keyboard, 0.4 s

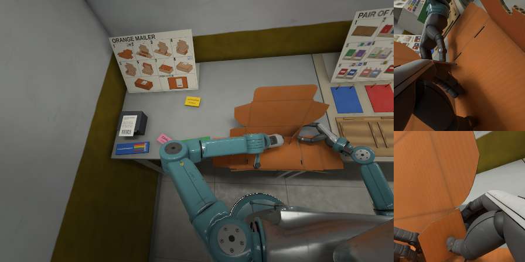R 334 789 286, -92 39 6, 6 -3 100, 20, tips 16 34 122, 21 70 125, 4 68 124. L 209 811 257, -2 97 26, -98 4 -21, 42, tips 12 -19 123, 20 -74 125, 4 -79 125. Base. Camera 1648, -14 91 38, 99 15 0

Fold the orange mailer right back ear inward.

R> x2 thumb 0 -6 2 index 0 3 1 middle 0 0 1 L> z6
